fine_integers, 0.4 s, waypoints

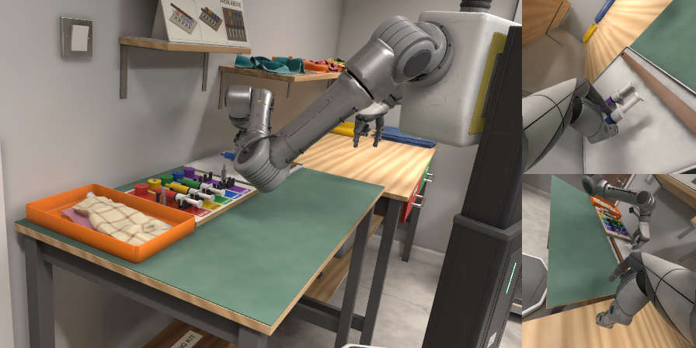R 408 -223 130, 0 0 -100, 34 94 0, 47, tips 12 8 134, 16 94 136, 7 47 81, -11 43 71. L 638 149 58, 19 8 -98, -39 92 0, 8, tips 16 -33 134, 17 -67 136, 7 -48 71, -11 -45 63. Base. Camera -400 1083 434, 68 -68 -29, -68 -73 11
40824,-22323,12954,-5371,-30904,-35,4655,1152,764,13422,1630,9384,13569,705,4693,8051,-1063,4339,7124,63814,14944,5755,-5917,28764,584,792,1575,-3333,13381,1691,-6731,13555,689,-4759,7056,-1072,-4493,6283,0,0,0

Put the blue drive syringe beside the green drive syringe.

40809,-22318,12963,-5372,-30906,-18,4659,1166,751,13423,1634,9312,13567,656,4694,8031,-1062,4309,7151,60106,19236,9002,-5476,28876,622,0,1676,-4439,13080,1794,-5725,13252,689,-4858,6856,-1074,-4670,6057,2,-13,-5
